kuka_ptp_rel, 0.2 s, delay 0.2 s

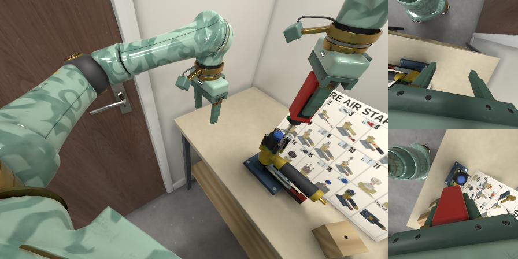R joints 112 12 -89 74 -118 121 -83, 512 -39 341, 0 1 -100, 97 25 1, 42. L joints 86 40 -70 101 134 -132 79, 479 193 244, 0 0 -100, 50 87 0, 73. Torso joints 354. Base. Camera 129 39 571, 60 33 -73, 49 -87 0

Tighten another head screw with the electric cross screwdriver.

R: GRIP(32.0)
